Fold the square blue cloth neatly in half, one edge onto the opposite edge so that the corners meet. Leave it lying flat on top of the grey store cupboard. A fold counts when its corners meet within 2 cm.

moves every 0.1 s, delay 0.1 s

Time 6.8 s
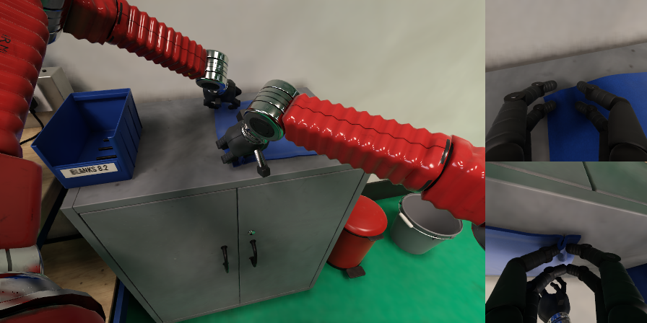C542 R494592367471579555412500453004t518488642i518507640m482506640r482494640e575547284 L482591432503569572600500496030t518524646i518478646m482476645r482523645e428507342

Ri500498501m500499501 L501501499t500496500i500504500r500497501
R501499501t500503500i500498501m500500501r500500501 L502501500t500495500i500505500m500503501r500496501
R501499501i500497500m500498500r500502500 L502501500t500495500i500505500m500504500r500496500
R502499501t500507498i500492497m500493498r500507498 Lt500495500i500504500m500504500r500495500
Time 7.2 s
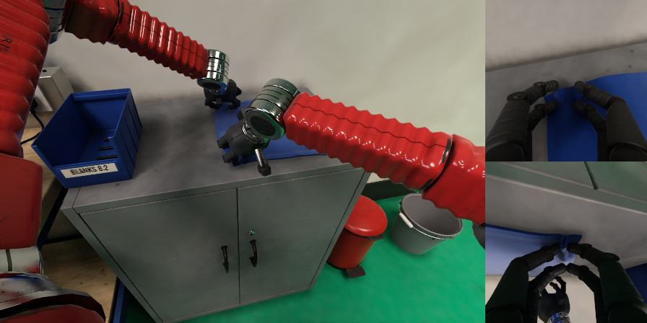C542 R494591367471579555412500453004t518488644i518509643m482507643r482493643e575547284 L483591432503569572600500496022t518519646i518481646m482477646r482519647e429507343

R502499501t500510496i500488495m500489496r500511496 L501501499t500495500i500505500m500506500r500495500
Rt500517492i500478489m500480490r500520490 L502500499t500496500i500505500r500495500
R501499500t500520490i500474486m500477486r500523486 Lt500495500i500505500r500495500
R502498501t500522489i500472484m500474484r500526484 L501500500t500496500i500505500m500504500r500495500
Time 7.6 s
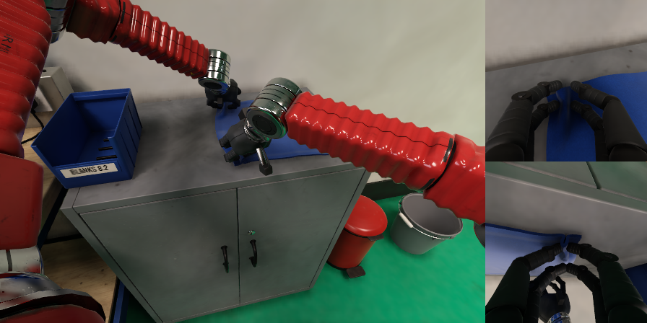C542 R495591367471579555412500453002t518490644i518508643m482505643r482495643e576547284 L483591432503569572600500496011t518513646i518486647m482482646r482514647e429507343

Rt500522488i500471482m500474483r500527483 L501500499t500495500i500505500m500504500r500495500
R501498501t501523488m500473483 L502500499t500495500i500505500m500504500r500495500
R501498500i500470482 L501499499t500495500i500505500m500504500r500495500
Lt500495500i500505500m500504500r500494500
